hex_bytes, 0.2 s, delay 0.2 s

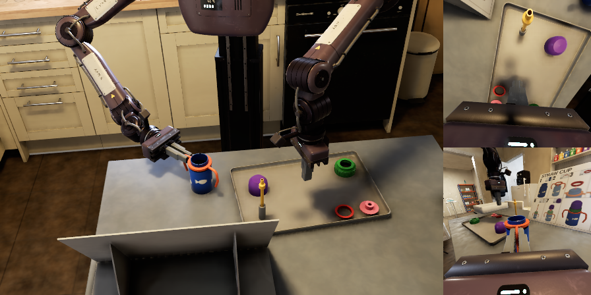R -145 885 1045, 77 2 -64, -64 0 -77, 6. L 168 854 919, 0 100 1, -32 -1 95, 0. Base. Camera 974, -3 63 77, 100 5 0

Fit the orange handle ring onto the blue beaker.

800800800800800800FFF6C66CF90B7F17F9657FFF800800800
